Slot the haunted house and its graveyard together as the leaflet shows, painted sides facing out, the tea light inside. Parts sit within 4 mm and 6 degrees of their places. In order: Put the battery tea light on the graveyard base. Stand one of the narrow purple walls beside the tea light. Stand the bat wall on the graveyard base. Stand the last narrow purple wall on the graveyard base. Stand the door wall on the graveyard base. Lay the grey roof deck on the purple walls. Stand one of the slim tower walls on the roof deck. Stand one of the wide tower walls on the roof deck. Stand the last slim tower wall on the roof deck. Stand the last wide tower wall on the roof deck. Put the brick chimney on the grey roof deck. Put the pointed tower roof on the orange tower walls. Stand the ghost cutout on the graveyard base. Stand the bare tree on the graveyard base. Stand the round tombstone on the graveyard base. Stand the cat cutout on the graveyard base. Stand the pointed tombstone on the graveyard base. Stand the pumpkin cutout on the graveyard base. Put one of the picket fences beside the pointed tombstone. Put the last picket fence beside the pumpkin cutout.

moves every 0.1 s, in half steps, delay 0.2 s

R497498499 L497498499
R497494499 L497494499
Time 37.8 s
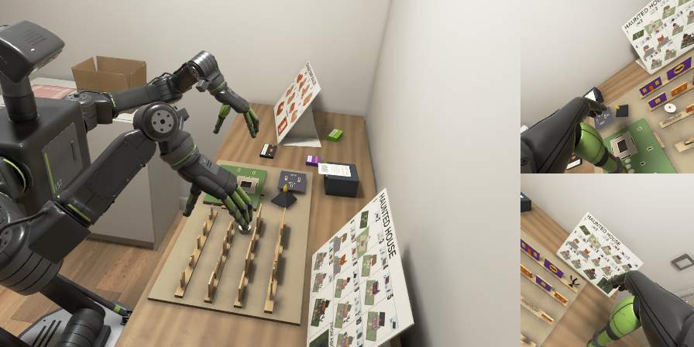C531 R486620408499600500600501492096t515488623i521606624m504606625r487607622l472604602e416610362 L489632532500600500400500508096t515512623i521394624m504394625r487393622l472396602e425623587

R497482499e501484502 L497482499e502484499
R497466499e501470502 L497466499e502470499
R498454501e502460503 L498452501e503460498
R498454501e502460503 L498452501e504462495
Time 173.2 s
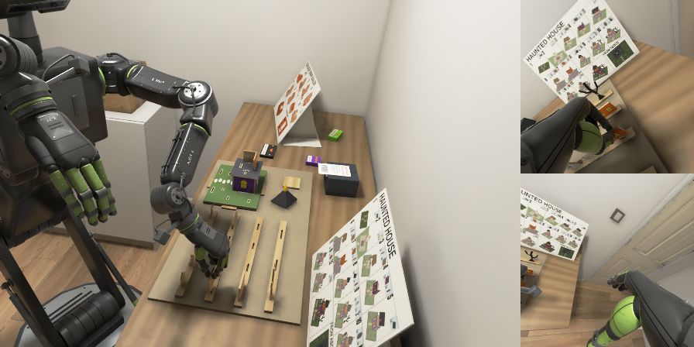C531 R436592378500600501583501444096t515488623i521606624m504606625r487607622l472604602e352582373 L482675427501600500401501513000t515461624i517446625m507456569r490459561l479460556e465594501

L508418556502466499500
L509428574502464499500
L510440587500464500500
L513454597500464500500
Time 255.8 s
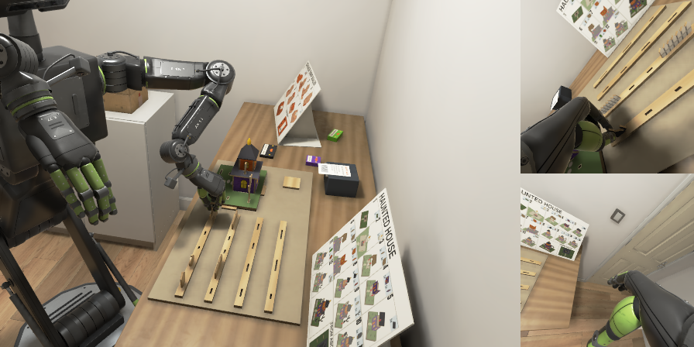C531 R436592378500600501583501444096t515488623i521606624m504606625r487607622l472604602e352581373 L474683502503598520401500515000t515460625i516444626m506457574r490460566l478461560e473599559

L498490501m500500497
L498472501t500496499m500500497r500500497l500500498
L503458512
L510452533501498497500
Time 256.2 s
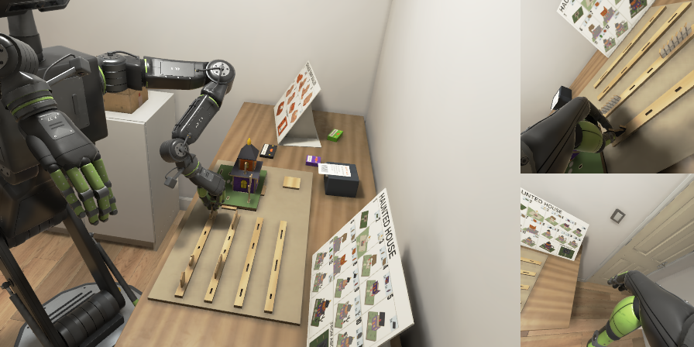C531 R436592378500600501583501444096t515488623i521606624m504606625r487607622l472604602e352581373 L475681502503598520401500515000t515460625i516444626m506456571r490460563l479461557e473598560

L519462559500496496500m500500499r500499499l500499499
L526478580500494496500e458502597
L531492587499494494500
L529500580499494494500
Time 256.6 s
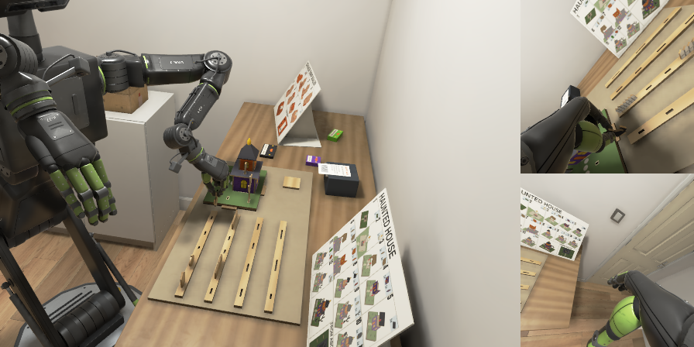C531 R436592378500600501583501444096t515488623i521606624m504606625r487607622l472604602e352581373 L480673515505598520401503512000t515460625i516444626m506456569r490459561l478460555e467595575

L525506566500494496500e452512568
L519514552501496497500
L512520535501498497500
L502522515
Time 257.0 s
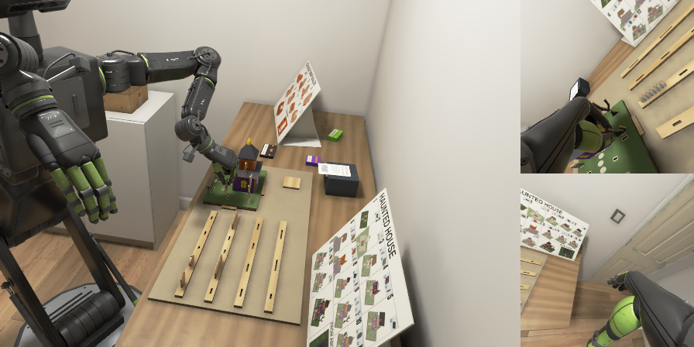C531 R436591379500600500583501444096t515488623i521606624m504606625r487607622l472604602e352581373 L485675528507598520401506509000t515460625i516444626m506456569r490459561l478459555e457598591

L499516503
L497508499
L497500499
hold
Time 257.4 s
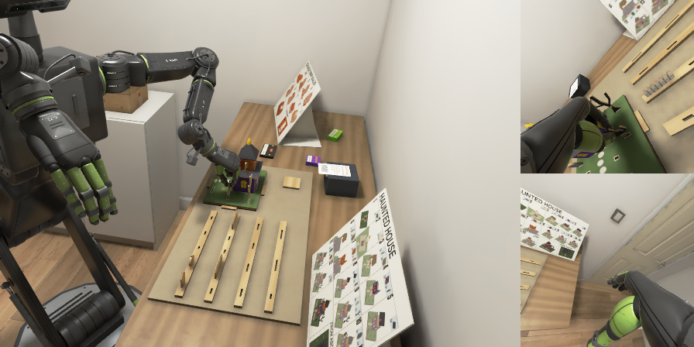C531 R436592378500600501583501444096t515488623i521606624m504606625r487607622l472604602e352581373 L485679530508598520401506508000t515460625i516444626m506456569r490459561l478459555e456599592

hold
L497498499499500503500
L496502498500502504500
L497502499
L497502499
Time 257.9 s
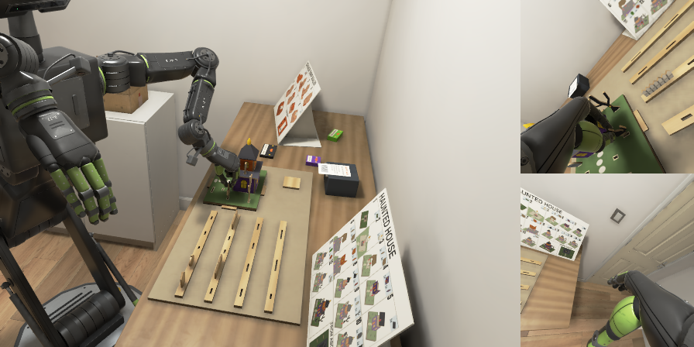C531 R436592378500600500583501444096t515488623i521606624m504606625r487607622l472604602e352581373 L485679529506598520400505509000t515460625i516444626m506456569r490459561l478459555e456599592

L498502501
L498504501
L498506501
L497506499
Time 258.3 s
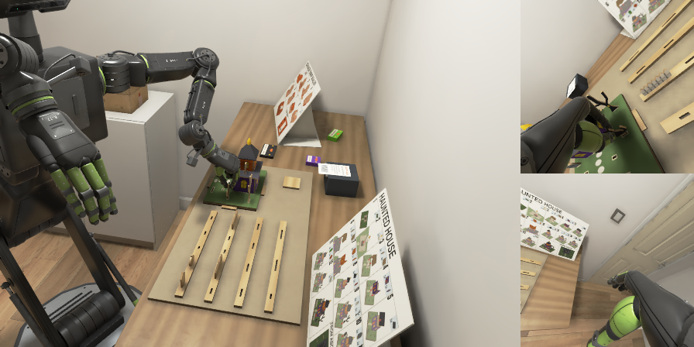C531 R436592378500600500583501444096t515488623i521606624m504606625r487607622l472604602e352581373 L485681529506598520401504509000t515460625i516444626m506456569r490459561l478459555e457599591

hold
hold
hold
hold
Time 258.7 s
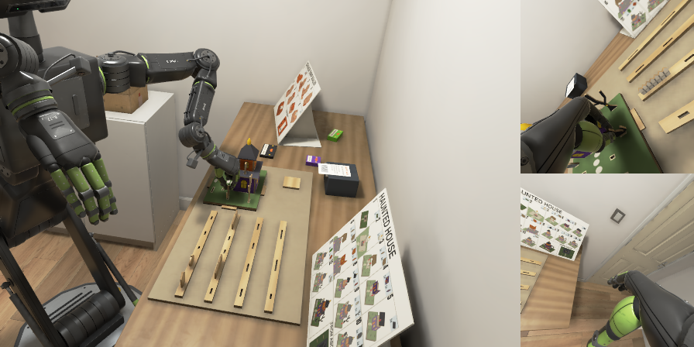C531 R436592378500600500583501444096t515488623i521606624m504606625r487607622l472604602e352581373 L485682529506598520401504509000t515460625i516444626m506456569r490459561l478459555e457599591

hold
hold
L496498500
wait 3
L500502500
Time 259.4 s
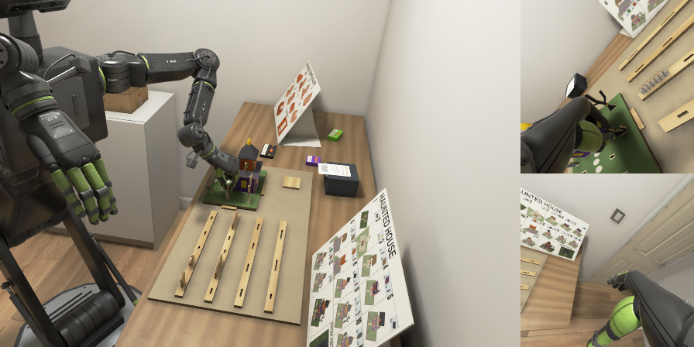C531 R436592378500600500583501444096t515488623i521606624m504606625r487607622l472604602e352581373 L485682529506598520401504509000t515460625i516444626m506456569r490459561l478459555e457599591

L500504500
L497504499
L497502499
hold
hold
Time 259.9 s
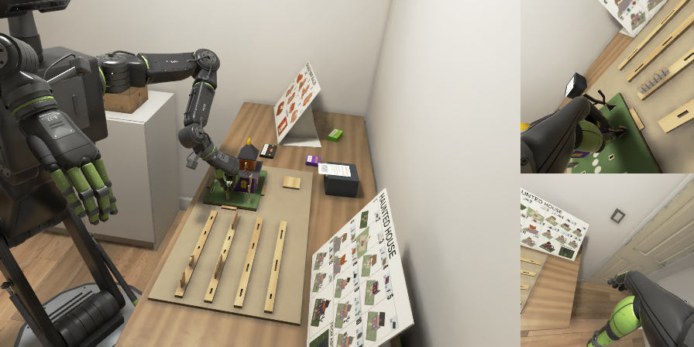C531 R436592378500600500583501444096t515488623i521606624m504606625r487607622l472604602e352581373 L485683529506598520401504509000t515460625i516444626m506456569r490459561l478459555e458600590

hold
Lt501498499i500502499
Lt499500500i500501500
Lt500502500i500498500
Lt500504500i500496500
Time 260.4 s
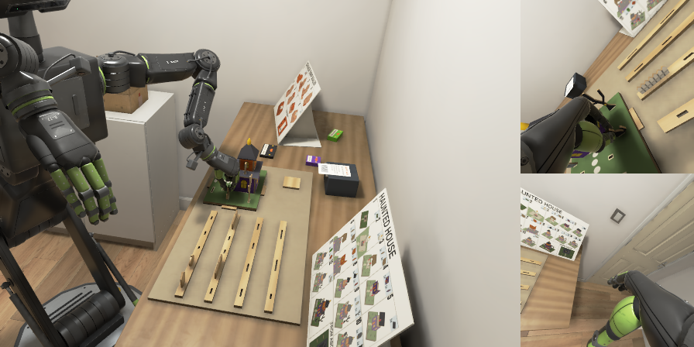C531 R436592378500600500583501444096t515488623i521606624m504606625r487607622l472604602e352581373 L485683529506598520401504509000t515460625i516444625m506456569r490459561l478459555e458600590

Lt500509500i499492500m500500501r500500501l500500501
Li499493500m500500502r500500502l500501502
Lt500505500i499496500l501502503
Lm500500502r500500502l501501503
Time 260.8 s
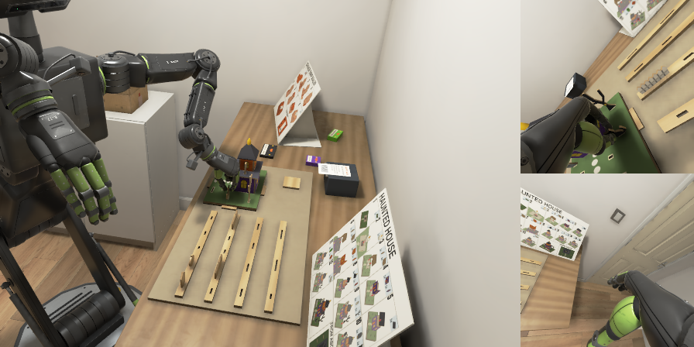C531 R436592378500600500583501444096t515488623i521606624m504606625r487607622l472604602e352581373 L485683529506598520401504509003t515466625i516439626m506456569r490459562l478460555e458600590

Li500501500m500500502r500500502l500500502
Lm500500502r500500502
Lm500500502r500500502l500500501
Lm500500502
hold
L498490501t500511500i499489500
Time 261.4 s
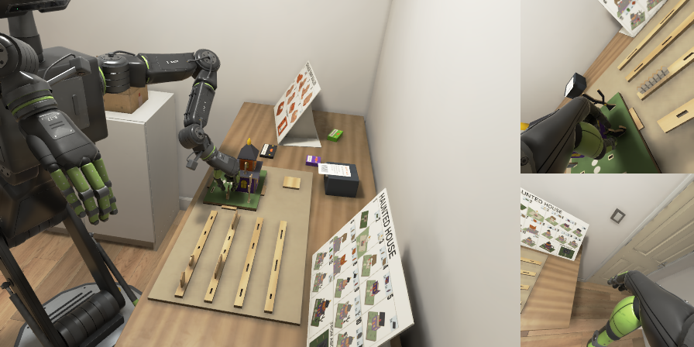C531 R436592378500600500583501444096t515488623i521606624m504606625r487607622l472604602e352581373 L485683529506598520401504509007t515469625i516438626m506456574r490460566l479461559e458600590

L498472501i499488500
L498454497500504500500
L495442491503514501500
L491436473504524500500i500499500
L486436450506532499500
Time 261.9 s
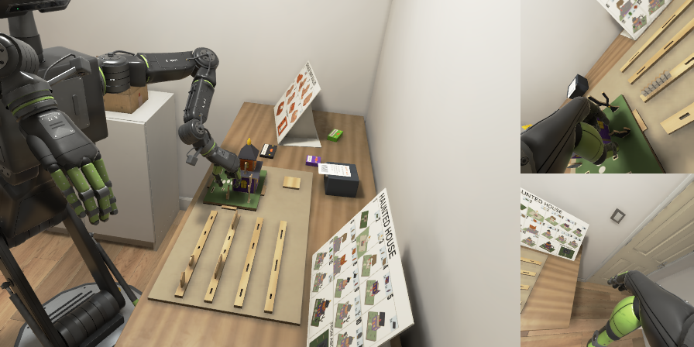C531 R436592378500600500583501444096t515488623i521606624m504606625r487607622l472604602e352581373 L485676529506598520401504512023t515479625i515426626m506456574r490460566l479461559e455598594

L482444431506536499500e532482464
L480456419509536499500e544478448
L478470413508536498500e549480434
L476478409506536499500
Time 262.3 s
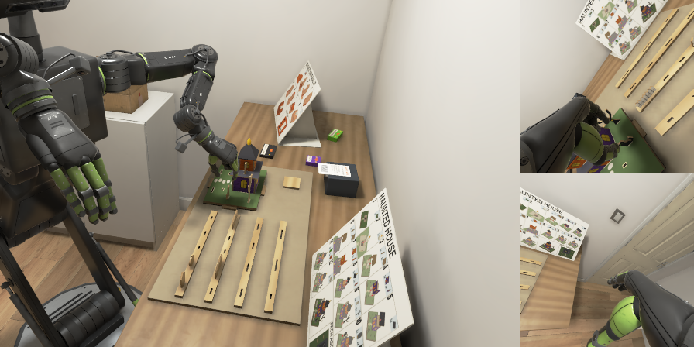C531 R436591378500600500583501444096t515488623i521606624m504606625r487607622l472604602e352581373 L482664517512597522406504535024t515480625i515426626m506456574r490460566l479461559e460594587

L475482410505536497500
L475488410505538497500
L475492410505536497500e534484420
L476494412504536495500
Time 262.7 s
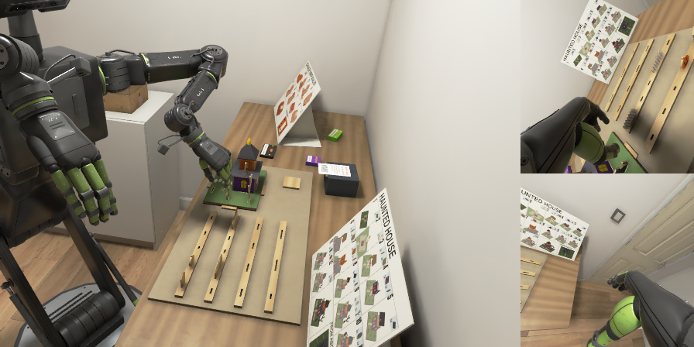C531 R436592378499600500583501444096t515488623i521606624m504606625r487607622l472604602e352581373 L478659498520595523420503560024t515480625i515426626m506456574r490460566l479461559e469592571

L476496409506536494500
L477498411504536495500
L476502412504536495500e511494421
L476504412503538493500e507492421
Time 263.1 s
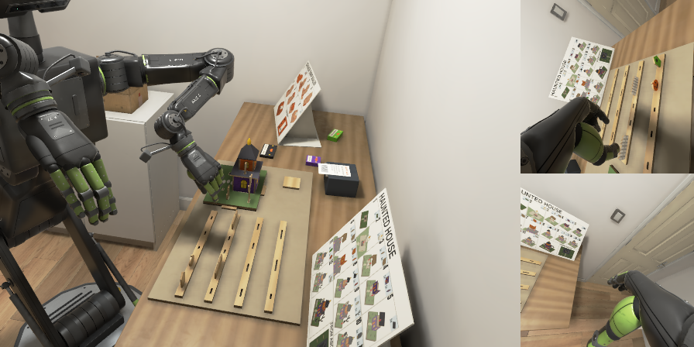C531 R436592378500600501583501444096t515488623i521606624m504606625r487607622l472604602e352581373 L473659478530593521439502579024t515480625i515426626m506456574r490460566l479461559e474590553

L476506412503538493500
L477510414501536495500
L478514416501536495500
L478520416500538493500e494508436
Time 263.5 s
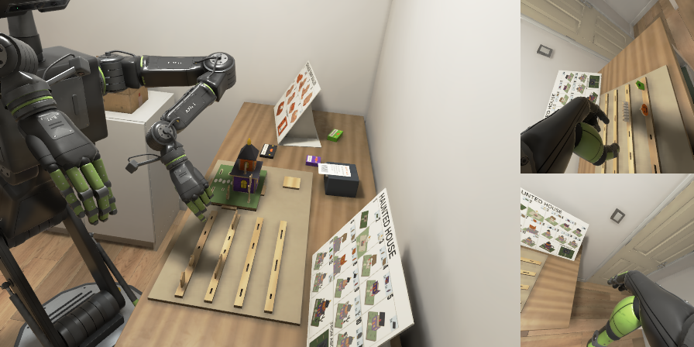C531 R436592378500600501583501444096t515488623i521606624m504606625r487607622l472604602e352581373 L468660458539591515463501593024t515480625i515426626m506456574r490460566l479461559e475589536

L479530422500536493500
L481540425500536493500
L485552439499536494500
L488564456499534494500
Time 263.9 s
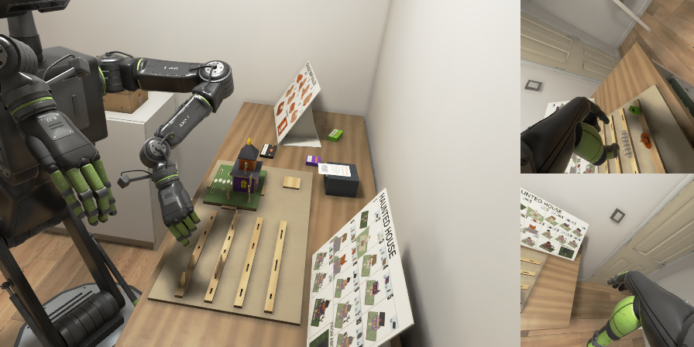C531 R436592378500600501583501444096t515488623i521606624m504606625r487607622l472604602e352581373 L464667437547588504493500600024t515480625i515426626m506456574r490460566l479461559e473592522

L493564476500528496500e494538482
L496558493498520497500e495532487
L498546501498510497500e497534499
L498534504500504500500e497528499
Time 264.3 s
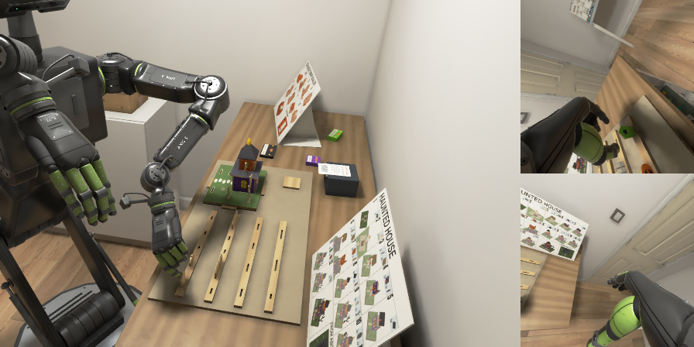C531 R436592378500600501583501444096t515488623i521606624m504606625r487607622l472604602e352581373 L462680430550586493513500599024t515480625i515426626m506456574r490460566l479461559e472600517

L502518503
hold
hold
hold
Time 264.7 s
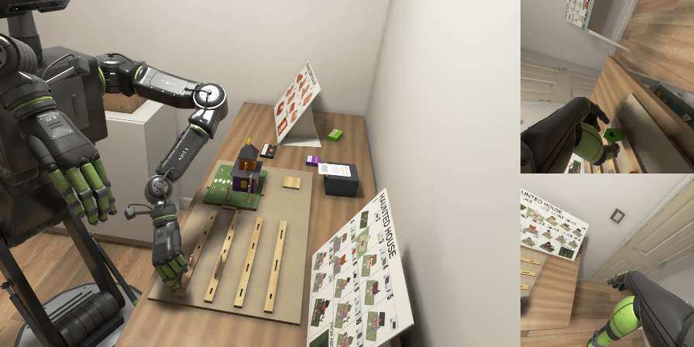C531 R436592378500600501583501444096t515488623i521606624m504606625r487607622l472604602e352581373 L462686430550586493515499599024t515480625i515426626m506456574r490460566l479461559e471604517

hold
hold
hold
L500498504
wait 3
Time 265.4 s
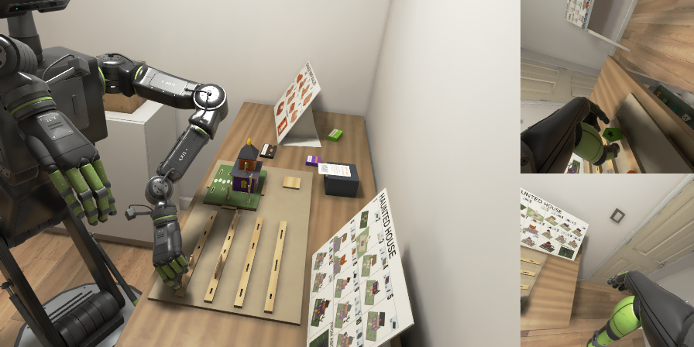C531 R436592378500600501583501444096t515488623i521606624m504606625r487607622l472604602e352581373 L462686430550586493515500599024t515480625i515426626m506456574r490460566l479461559e471604517

L500498504t500494500i500506500
L501498506
L501498506t500494500i500506500
Lt500495500i500506500
Lt500495500i500506500
Lt500495500i500506500
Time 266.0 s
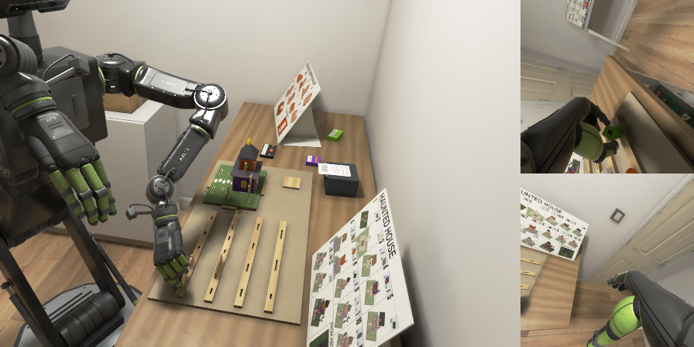C531 R436592378500600501583501444096t515488623i521606624m504606625r487607622l472604602e352581373 L463686431550586493515500599015t515474625i515432626m506456574r490460566l479461559e471604518

Lt500497499i500504499
Lt501496498i501505498m500500498r500500498l500500498
Lm500500497r500500497
Ll501500497
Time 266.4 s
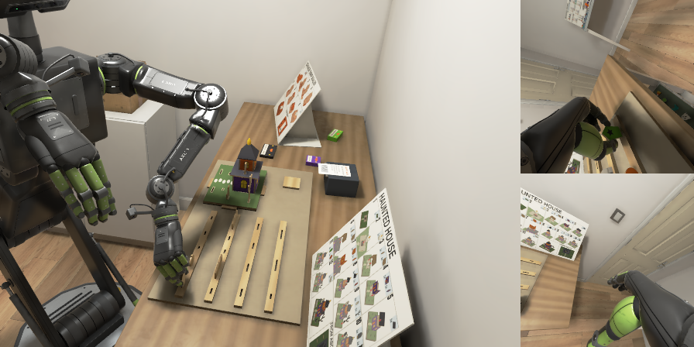C531 R436592378500600501583501444096t515488623i521606624m504606625r487607622l472604602e352581373 L462686431550586493515500599012t515473625i515434626m506456574r490460566l479461559e471604518

Lt500495499m500500497r500500497
L499496503
L499482503m500500497r499499498l500499499
L500464504
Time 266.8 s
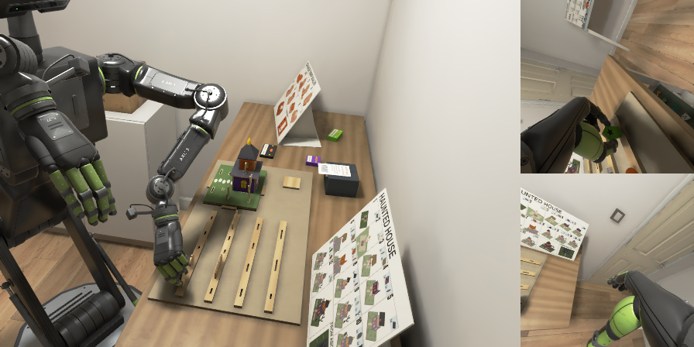C531 R436592378500600501583501444096t515488623i521606624m504606625r487607622l472604602e352581373 L462685431550587493515500599012t515473624i515435625m506456570r491460562l479461556e471604518

L502448520
L506440541
Re503500501 L510446568e514456566
L512460591e512462583
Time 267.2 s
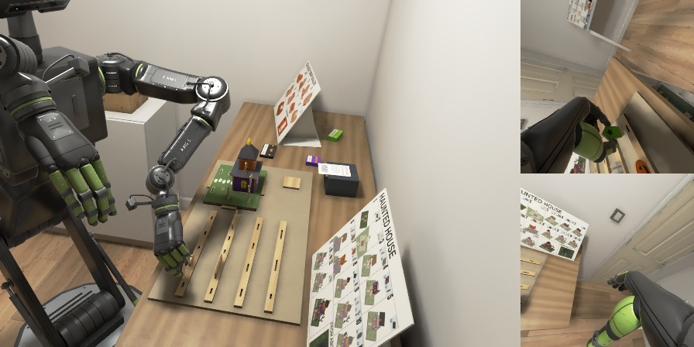C531 R436592378500600501583501444096t515488623i521606624m504606625r487607622l472604602e352581373 L463676435550586493515500599012t515472624i515434625m507456568r490459561l479460556e473597523

L514472601e508476600
L515480603e502484608
L516486605e493486609
L515488603
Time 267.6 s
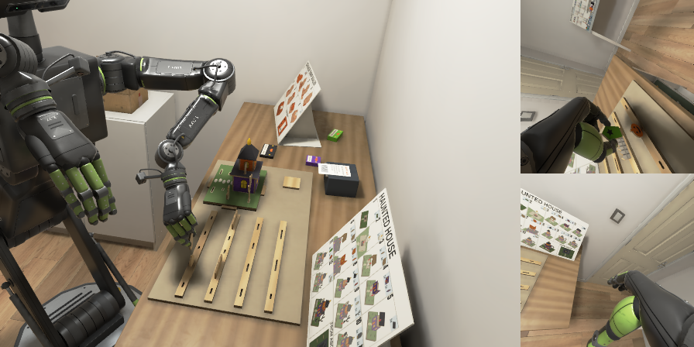C531 R436592378500600501583501444096t515488623i521606624m504606625r487607622l472604602e352581373 L466669455550586492515500599012t515472624i515434625m507456568r490459561l479460556e475592544

L514490601500500500500e472508626
L513494604e457526635
L514496606e442524630
L515496603e430516621
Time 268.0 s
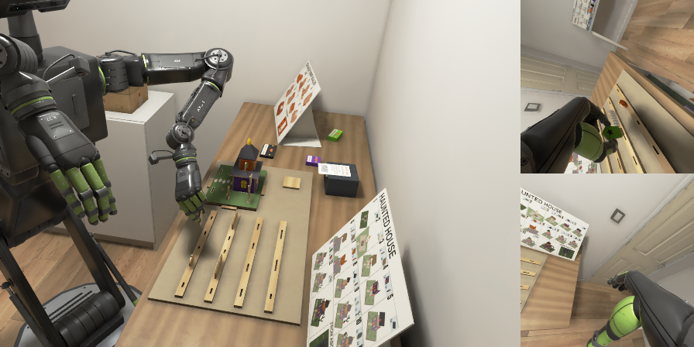C531 R436592378500600501583501444096t515488623i521606624m504606625r487607622l472604602e352581373 L470667477550586492515500599012t515472624i515434625m507456568r490459561l479460556e469593572

L515498603e418516616
L515498603e406514607
L513498604
L514498601
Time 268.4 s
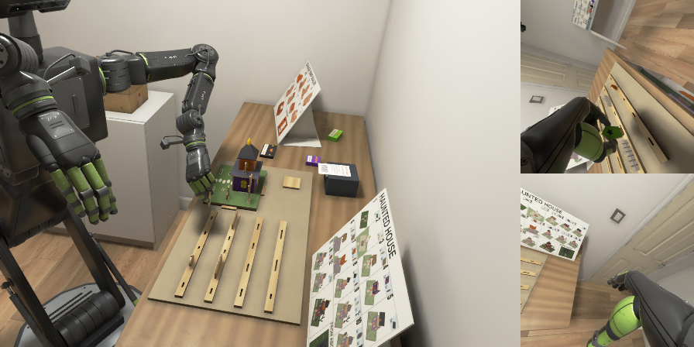C531 R436591378500600501583501444096t515488623i521606624m504606625r487607622l472604602e352581373 L473667503549587492515500599012t515472624i515434625m507456568r490459561l479460556e451597598

L515500603
L515502603
L515504603
L515504603
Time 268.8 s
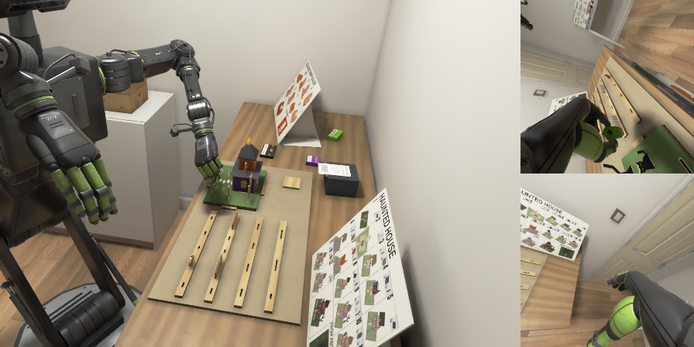C531 R436592378500600501583501444096t515488623i521606624m504606625r487607622l472604602e352581373 L476667522549587492515501599012t515472624i515434625m507456568r490459561l479460556e428598613

L515506603e426498521
L515510603
L513512600
L511516596
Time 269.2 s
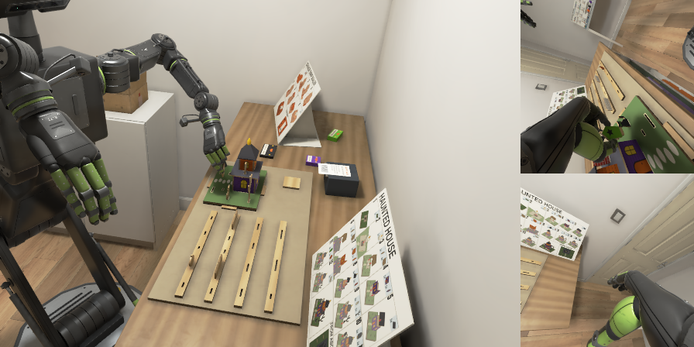C531 R436592378500600501583501444096t515488623i521606624m504606625r487607622l472604602e352581373 L480670547549587492515500599012t515472624i515434625m507456568r490459561l479460556e412597618

L509522585
L508526572
L506532553
L503534536
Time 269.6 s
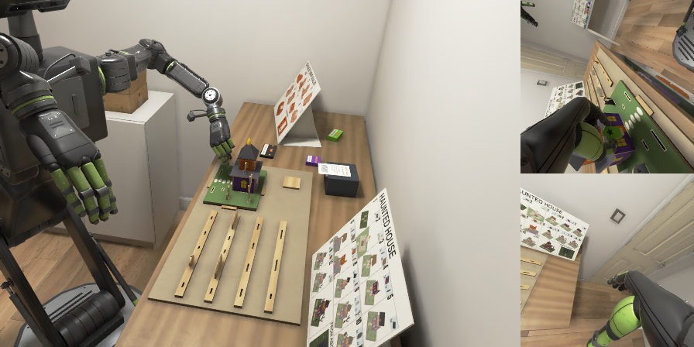C531 R436591379500600500583501444096t515488623i521606624m504606625r487607622l472604602e352581373 L483674563549587491516501599012t515472624i515434625m507456568r490459561l479460556e403603619

L501530518
L499522505
L499512498
hold
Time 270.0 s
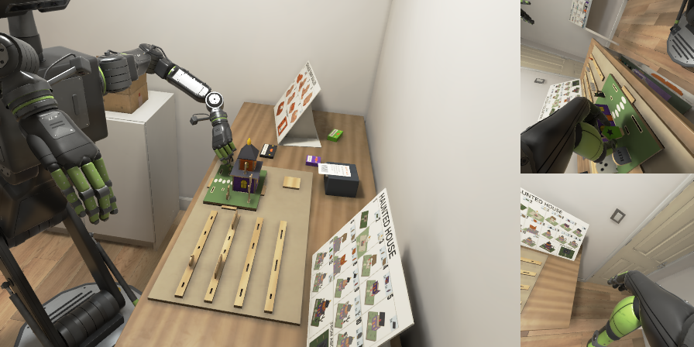C531 R436591379500600500583501444096t515488623i521606624m504606625r487607622l472604602e352581373 L483681568549587492516501599012t515472624i515434625m507456568r490459561l479460556e403606619

hold
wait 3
L496498498
hold
hold
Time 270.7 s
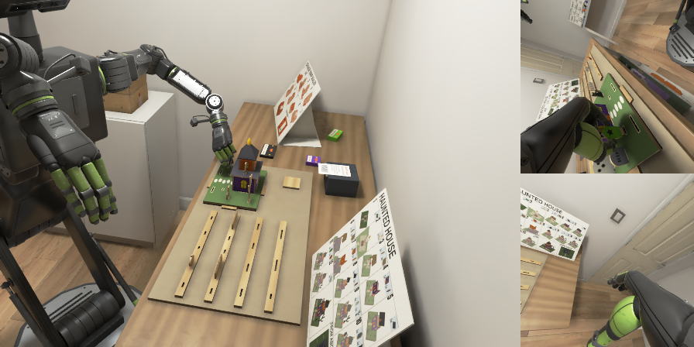C531 R436591378500600500583501444096t515488623i521606624m504606625r487607622l472604602e352581373 L483682568549587492516500599012t515472624i515434625m507456568r490459561l479460556e404606619

L497496499
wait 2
L498500497499500498500
L498502497500500496500
L496502498
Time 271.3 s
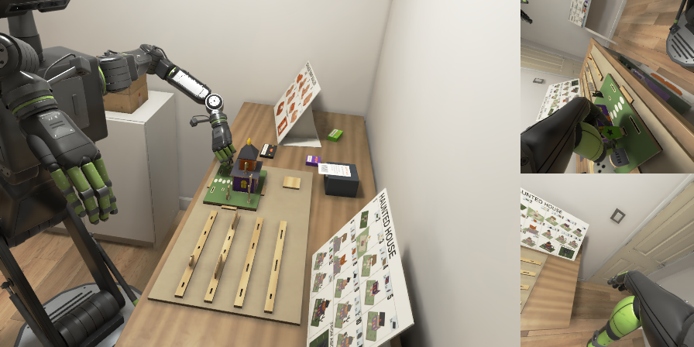C531 R436592378500600500583501444096t515488623i521606624m504606625r487607622l472604602e352581373 L483682568550586492516501599012t515472624i515434625m507456568r490459561l479460556e403606619

L497502499499500498500
L499502498
L499502498
L497504499
